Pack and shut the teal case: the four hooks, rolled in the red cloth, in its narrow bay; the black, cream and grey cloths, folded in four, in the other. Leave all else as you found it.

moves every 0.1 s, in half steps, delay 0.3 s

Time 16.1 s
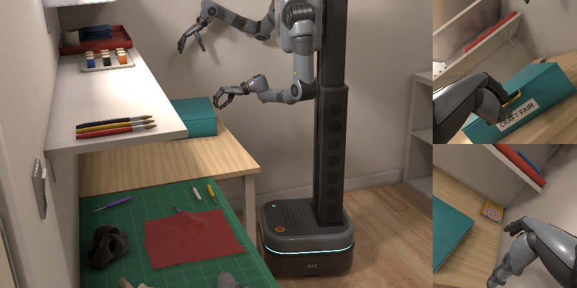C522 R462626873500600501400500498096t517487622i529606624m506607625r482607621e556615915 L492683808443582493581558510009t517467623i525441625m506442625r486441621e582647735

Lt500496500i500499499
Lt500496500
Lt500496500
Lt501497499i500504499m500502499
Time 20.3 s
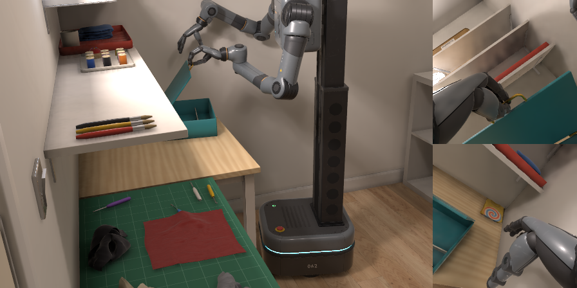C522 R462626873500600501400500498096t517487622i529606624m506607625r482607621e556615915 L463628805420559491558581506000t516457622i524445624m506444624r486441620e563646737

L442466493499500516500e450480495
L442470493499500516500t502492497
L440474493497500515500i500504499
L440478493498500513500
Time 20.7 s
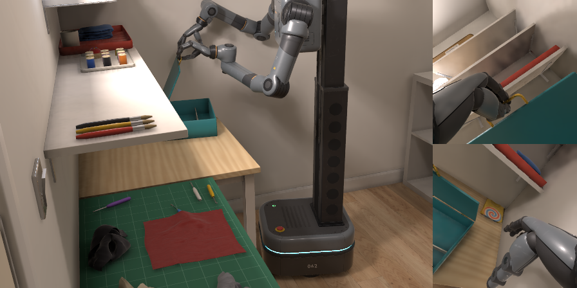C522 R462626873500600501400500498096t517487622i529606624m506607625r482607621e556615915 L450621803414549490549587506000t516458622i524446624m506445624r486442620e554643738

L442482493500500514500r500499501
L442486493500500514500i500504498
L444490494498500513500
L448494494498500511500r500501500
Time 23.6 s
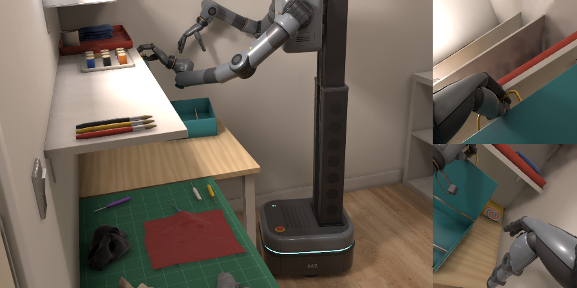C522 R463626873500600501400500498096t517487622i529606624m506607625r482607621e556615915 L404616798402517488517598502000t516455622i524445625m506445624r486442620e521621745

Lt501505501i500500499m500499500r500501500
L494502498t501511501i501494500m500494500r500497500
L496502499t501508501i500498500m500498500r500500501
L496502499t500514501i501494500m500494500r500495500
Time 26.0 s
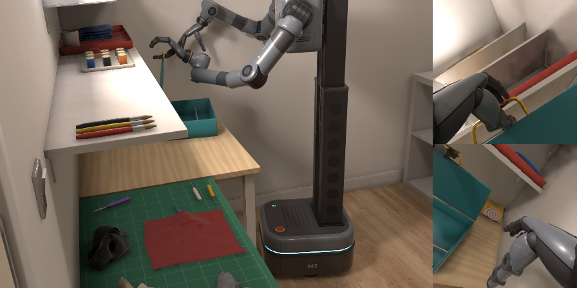C522 R462626873500600501400500498096t517487622i529606624m506607625r482607621e556615915 L424611800402518489518598502040t517486624i526431624m506430624r485430621e531630737

L501498498t500491499
Lt500492499
Lt500498500
L500502500t500496500i500502500m500502500r500502500
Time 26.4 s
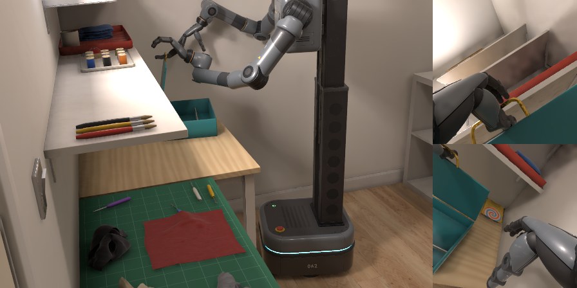C522 R462626873500600501400500498096t517487622i529606624m506607625r482607621e556615916 L425611801402517488517598502038t517484624i526430624m506430624r485430621e532631737

L500504500t500496500i500503500m500503500r500503500
L500506500501500503500t500495500i500504500m500504500r500504500
L500510500t500496500i500504500m500504500r500504500
L497510501501500503500t500496500i500504500m500504500r500504500
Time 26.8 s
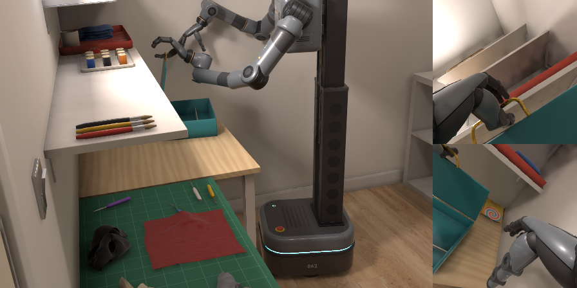C522 R462626873500600501400500498096t517487622i529606624m506607625r482607621e556615915 L425611800402517488517598502030t517478623i525431624m506431624r485431621e532631737

L496508499t500496500i500504500m500504500r500504500
L496506499499500502500t500496500i500504500m500504500r500504500
L496506499499500502500t500496500i500504500m500504500r500504500
L491504499t500496500i500504500m500504500r500504500
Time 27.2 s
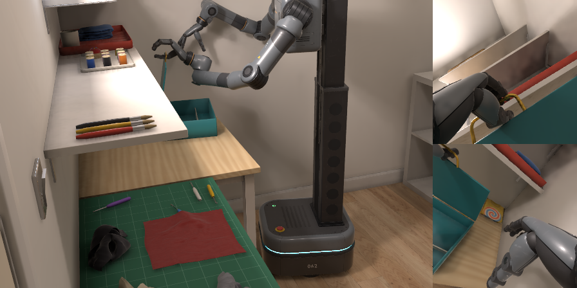C522 R462626873500600501400500498096t517487622i529606624m506607625r482607621e556615915 L425612800402515488515599502020t517472623i525436624m506436625r486436621e532631737

L483502496t500497500
L473500497t500497500i500503500m500503500r500503500
L466500497t500499500i500501500m500501500r500504500
L465500495t500496499i500503499m500502499r501506500
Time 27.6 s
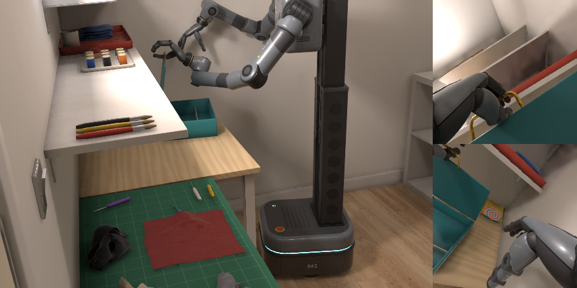C522 R462626873500600501400500498096t517487622i529606624m506607625r482607621e556615915 L424613800402515488514599502010t517467623i525441625m506441625r486441621e531630737

L465500495t501492497i500506498m500503498r501506500
L466502497t501490497i499507498m500504499r500504500
L469502496499500502500
L471502497t500499500i500501500m500501501
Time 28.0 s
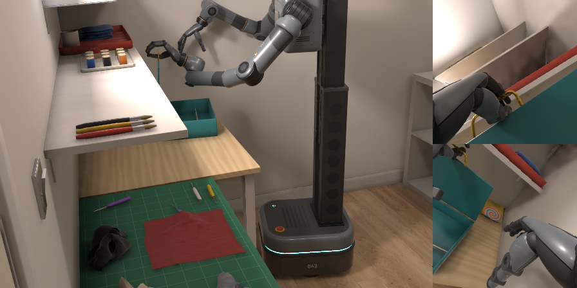C522 R462626873500600501400500498096t517487622i529606624m506607625r482607621e556615915 L416613799402515488514599502002t517462623i524444624m506443624r487446621e528627739

L472502498t500504501i500499500m500499500
L475502498t500503501i500500501m500499500
L475504498i500501500
L479504498t500497499i500504499m500501500
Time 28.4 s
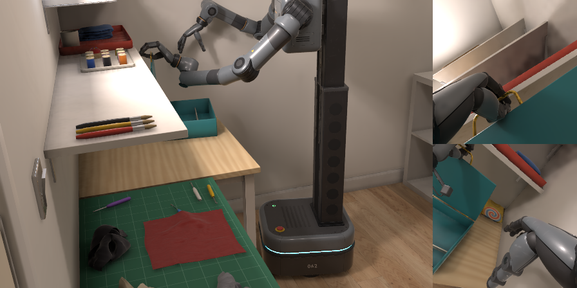C522 R462626873500600501400500498096t517487622i529606624m506607625r482607621e556615915 L409613798402514488514599501000t517458621i524446624m506446624r487449621e524624742

L484504499t501492497i500506497m500503499
L489502498
Lt501497499i500503499m500501500
L500500500t500503501i500500501m500499501
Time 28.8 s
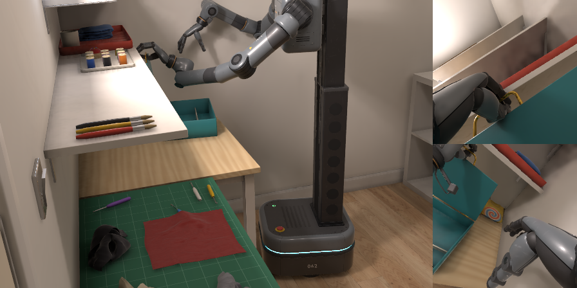C522 R462626873500600501400500498096t517487622i529606624m506607625r482607621e556615915 L404613798402514488514599502000t517458622i524447624m506446624r487449621e521621745

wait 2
L502500501r500499500
Lt500503501i500499499m500498500r500497500
L504500501t500505502i500496500m500496501r499493500
L507500500t500504501i500497500m500497500r500495500
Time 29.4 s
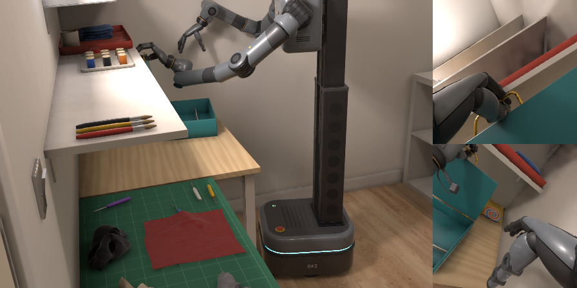C522 R462626873500600501400500498096t517487622i529606624m506607625r482607621e556615915 L403614798402514488514599501000t517459622i524446625m506446624r487449621e520620745

L510500499t500507501i501494500m500495500r499494500
L510500499t500504501i500498500m500499500r500499500
L510500499t500508500i500495500m500495500r500495500
L510500499t500505500i500499500m500499500r500499500
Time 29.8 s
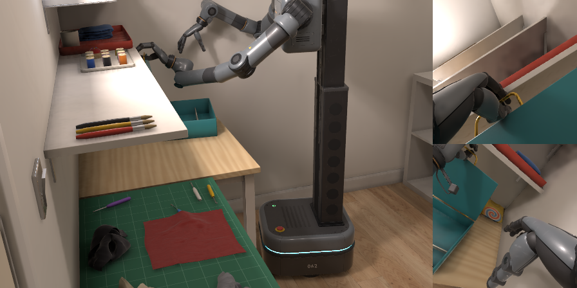C522 R462626873500600501400500498096t517487622i529606624m506607625r482607621e556615915 L404614798402514488514599501003t517462623i524443624m506443625r487443621e521621745

L512500501t500508500i500497500m500496500r500496500
L513504502m500499500r500499500
L515504503t500508501i500497500m500497500r500497500
L515504503t500508501
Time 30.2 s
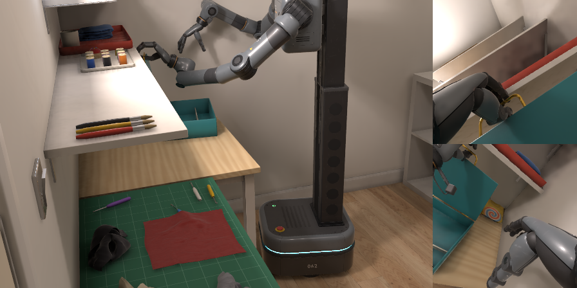C522 R462626873500600501400500498096t517487622i529606624m506607625r482607621e556615915 L407613798402514488514599502011t517467623i525439624m506439624r486439621e522622744

L513504502t500509501r500498500
L512504501
L507504500
Lt500504501
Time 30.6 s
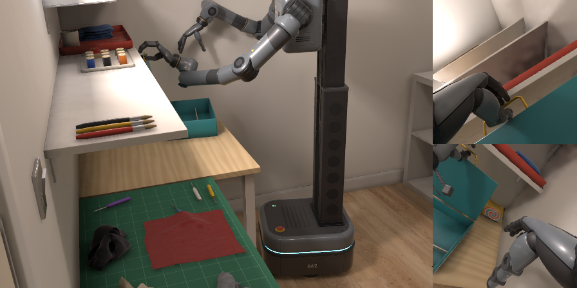C522 R462626873500600501400500498096t517487622i529606624m506607625r482607621e556615915 L410613799402514488514599501017t517470623i525437624m506437624r486437621e524624742

Lt499504501
Lt499503501
Li500499500m500499500
L503500499
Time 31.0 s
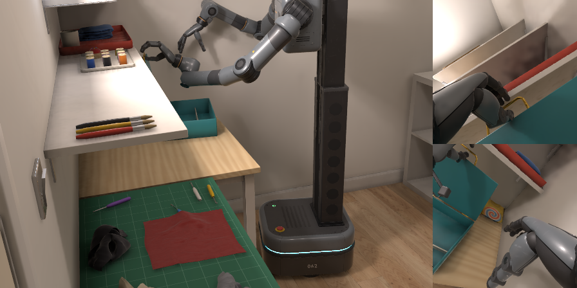C522 R462626873500600501400500498096t517487622i529606624m506607625r482607621e556615915 L412613799402514488514599501020t517472624i525436624m506436624r486436621e525625741

L511498502r500499500
L518496502t499502500
L525494502
L531492504t500497499
L534492503t501498499i500498500m500498500r500499500
L536496497501500498500
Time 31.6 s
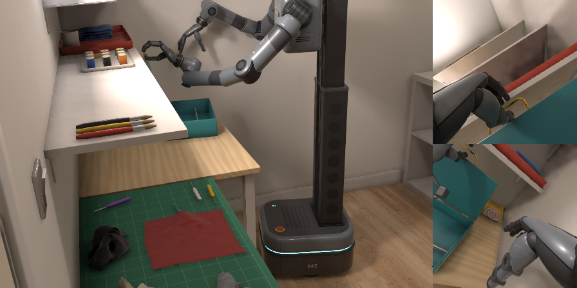C522 R462626873500600501400500498096t517487622i529606624m506607625r482607621e556615915 L414613799402514488514599501023t517475624i525435624m506435624r486435621e526626741

L538498494501500496500t500501500r500498500
L542498487501500491500i500499500m500499500r500498500
L547496481503500485500i500499500m500498500r500498500e536522468
L548496475502502482500t500502500i500498500m500498500r500498500e542522466
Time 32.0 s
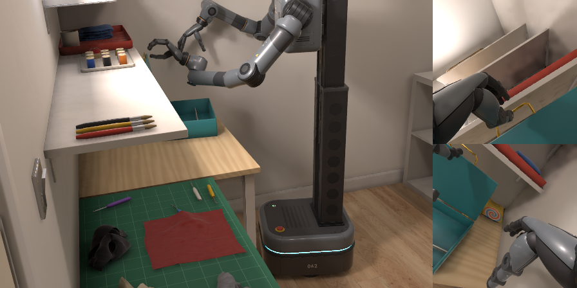C522 R462626873500600501400500498096t517487622i529606624m506607625r482607621e556615915 L421612800402515488515599502023t517473623i525434624m506434624r486434621e530629738

L548496472502502479500t500501500m500499500r500499500e548522472
L546496468503500478500t500503500i500497500m500498500r500498500
L543496468503500478500t500501500i500499500m500499500r500499500
L538496468501500477500t500503500i500497500m500497500r500497500
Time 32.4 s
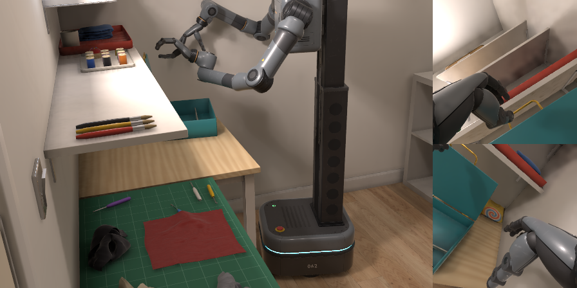C522 R462626873500600501400500498096t517487622i529606624m506607625r482607621e556615915 L431612796404525489525597503025t517474623i525433624m506432624r486432621e538634731

L533498465501500477500t500501500i500499500m500499500r500499500
L531500461501502477500t500503500i500497500m500497500r500497500
L531502458501502474500t500501500i500499500m500499500r500499500
L531504453502500472500t500504500i500497500m500497500r500497500e527502475
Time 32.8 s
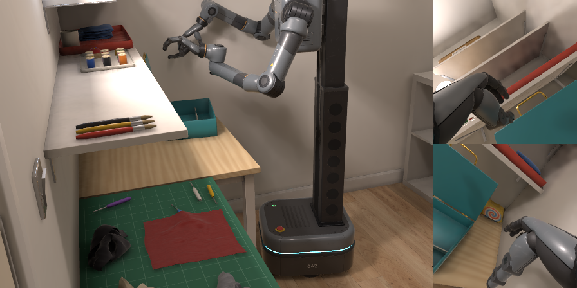C522 R462626873500600501400500498096t517487622i529606624m506607625r482607621e556615915 L441612789410542491542591504030t517476623i526430624m506430624r485430621e549638727

L532504449503500471500t500501500i500499500m500499500r500499500e522498471
L531506446501502469500t500504500i500497500m500497500r500497500
L528508444501502469500t500501500i500499500m500499500r500499500
L526510443501502467500t500504500i500497500m500496500r500497500
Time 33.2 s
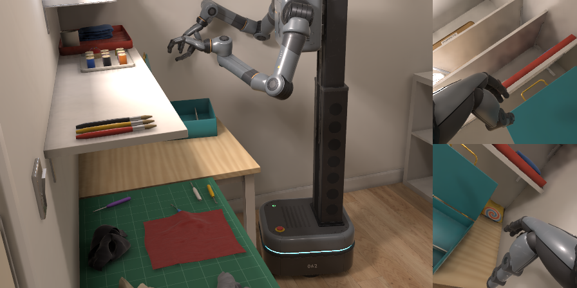C522 R462626873500600501400500498096t517487622i529606624m506607625r482607621e556615915 L448613780420559493559581505034t517478623i526428624m506428624r485428621e556640722

L527510441502502465500t500501500i500499500m500499500r500499500
L527510441501502467500t500504500i500497500m500497500r500496500
L525512442501502467500t500501500i500499500m500499500r500499500e508482467
L523514443501502467500t500504500i500496500m500497500r500496500e504482469
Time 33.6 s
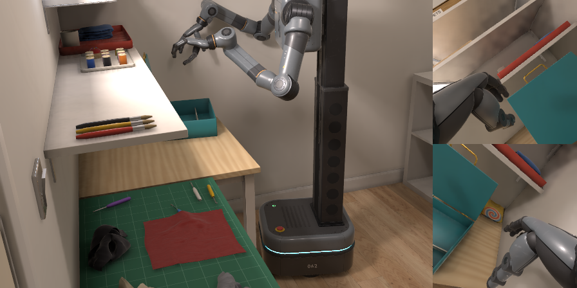C522 R462626873500600501400500498096t517487622i529606624m506607625r482607621e556615915 L455615767436577495577564504040t516481623i526425624m506425625r485425621e561638715

L522514442502500468500t500501500i500499500m500499500r500499500e503484473
L521514444501502469500t500504500i500497500m500496500r500497500e503486478
L520512446500502471500t501500500i500500501m500499500r500500499
L516512448502500472500t500504500i500496500m500496500r500497500
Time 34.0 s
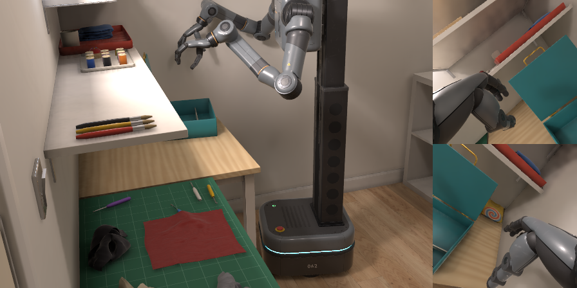C522 R462626873500600501400500498096t517487622i529606624m506607625r482607621e556615915 L462618754458590497590543503045t516484623i526423624m506423625r485422621e563635708

L513512451502500472500t500501500i500499500m500501500r500499500
L510512456499502476500t500504500i500496500m500497500r500496500
L510510461500502478500t500500501i500499500m500499500r500499500
L509510465501502481500t500504500i500496500m500496500r500496500
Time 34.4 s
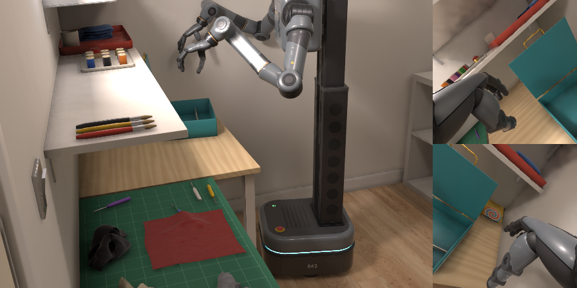C522 R462626873500600501400500498096t517487622i529606624m506607625r482607621e556615915 L467622742479598499598521503050t517486623i527420625m506420625r484420621e564632704

L506508470500500486500m500497500
L503504481499500490500i500498500
L501502491
hold
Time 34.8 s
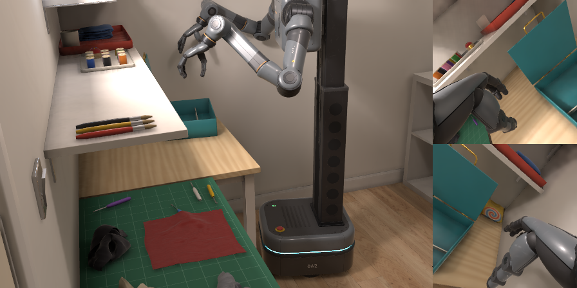C522 R462626873500600501400500498096t517487622i529606624m506607625r482607621e556615915 L470624733496600500600504502055t517489624i527417625m506417625r484417621e563630702

hold
hold
B500500502
B500500506
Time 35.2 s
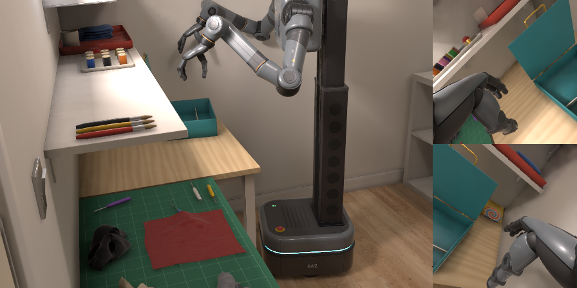C522 R462626873500600501400500498096t517487622i529606624m506607625r482607621e556615915 L471625731500600500600500501060t516492623i527415625m506415625r484415621e562629701

B500500513
B500500520
B500500526
B500500531
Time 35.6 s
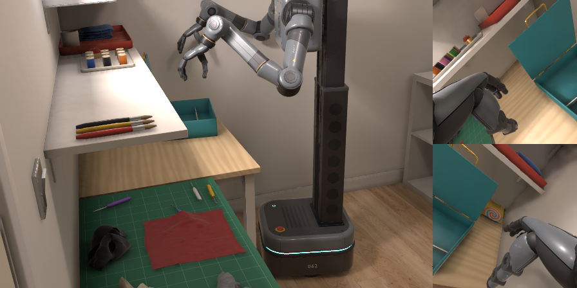C522 R462626872500600501400500497096t517487622i529606624m506607625r482607621e556615915 L471625730500600500600500503060t516492623i527415625m506415625r484415621e563629701

R499500497 L501500498 B500500537
B500500542
L501500498 B500500547
R501498498 B500500552
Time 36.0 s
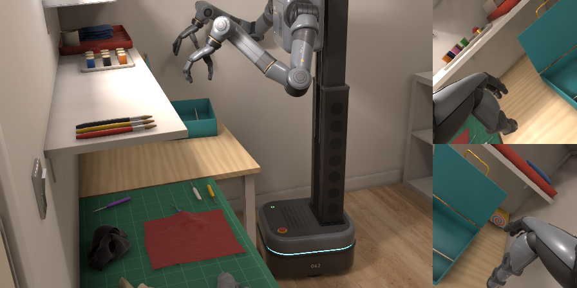C522 R456626860500600501401500489096t517487622i529606624m506607625r482607621e547615912 L478625719500600500599500511060t516492623i527415625m506415625r484415621e570629699

B500500557
B500500561
R501500498 L501500498 B500500565
B500500569
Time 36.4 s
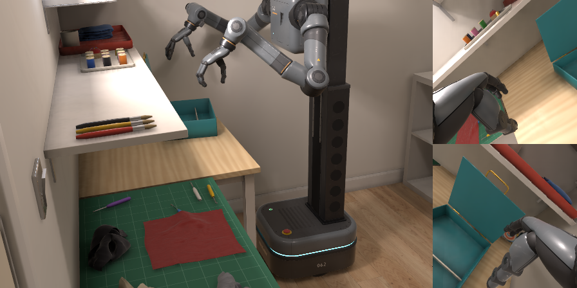C522 R449626838499600501403500474096t517487622i529606624m506607625r482607621e532615904 L492625702500600500597500526060t516492623i527415625m506415625r484415621e586629696

B500500573
B500500576
B500500578
B500500581
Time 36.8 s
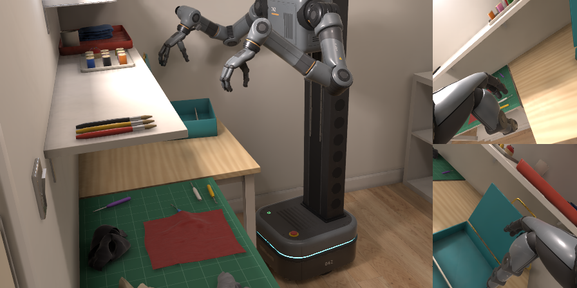C522 R445626807499600501411500455096t517487622i529606624m506607625r482607621e514615889 L515625683500600500589500545060t516492623i527415625m506415625r484415621e607629696

B500500582
R501500498 B500500583
L502498501500498500500 B500500585
B500500586
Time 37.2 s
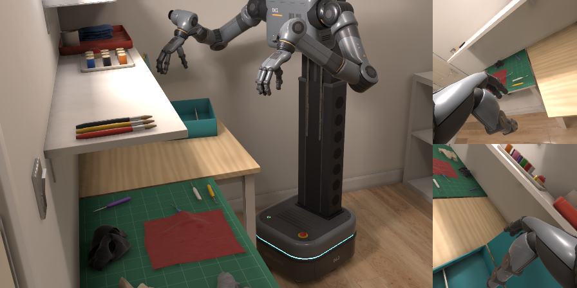C522 R449626771499600500424500435096t517487622i529606624m506607625r482607621e495615867 L546625667500600500576500565060t516492623i527415625m506415625r484415621e632629701

B500500585
B500500584
B500500583
R499498502 B500500581
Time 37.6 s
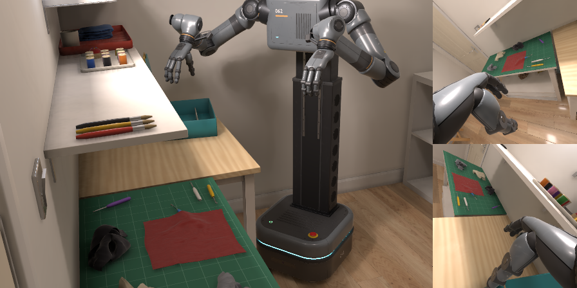C522 R462626734499600500443500418096t517487622i529606624m506607625r482607621e482615839 L583625658500600500556500583060t516492623i527415625m506415625r484415621e657629714

B500500579
B500500577
L500500500 B500500574
B500500571
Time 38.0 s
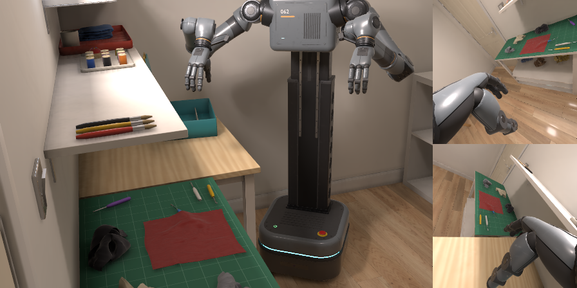C522 R483626702499600500466500406096t517487622i529606624m506607625r482607621e477615809 L619625659500600500534500594060t516492623i527415625m506415625r484415621e677629732

B500500567
B500500563
R499500502 B500500559
B500500554
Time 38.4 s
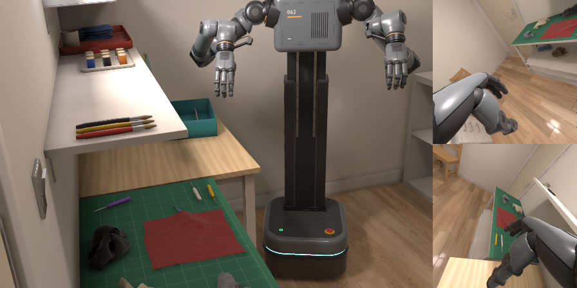C522 R509626679499600500488500401096t517487622i529606623m506607625r482607621e479615781 L651625668500600500512500599060t516492623i527415625m506415625r484415621e691629752

B500500549
B500500543
L497500501 B500500538
R497500501 L497500501500502500500 B500500533
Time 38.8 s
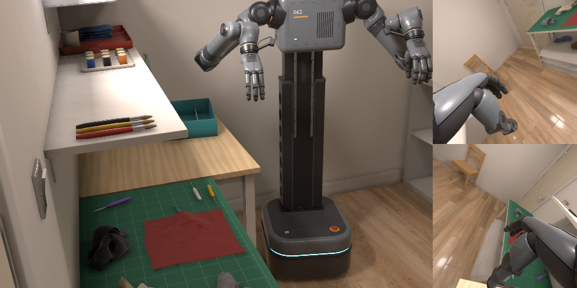C522 R532626666499600500506500400096t517487622i529606623m506607625r482607621e485615760 L674625680500600500494500600060t516492623i527415625m506415625r484415621e699629770

B500500527
B500500521
R499500502 L498500499 B500500515
R497500501 B500500509
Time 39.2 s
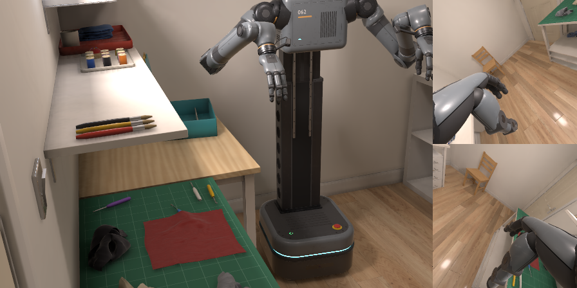C522 R548626659499600500517500401096t517487622i529606623m506607625r482607621e491615747 L687625689500600500483500599060t516492623i527415625m506415625r484415621e702629783

R497500501
L498498499 B504500500
B510500499
B516500499
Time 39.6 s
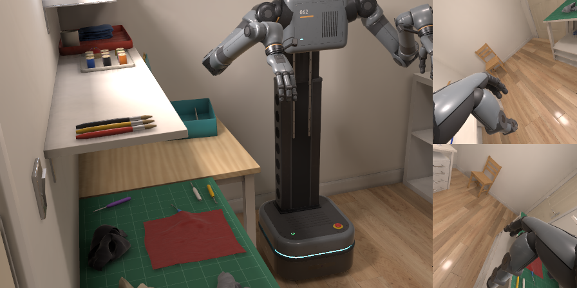C522 R553626658499600499521500402096t517487622i529606623m506607625r482607621e494615742 L691625693500600500479500598060t516492623i527415625m506415625r484415621e703629788

B522500499
B528500500
B534500500
B539500500
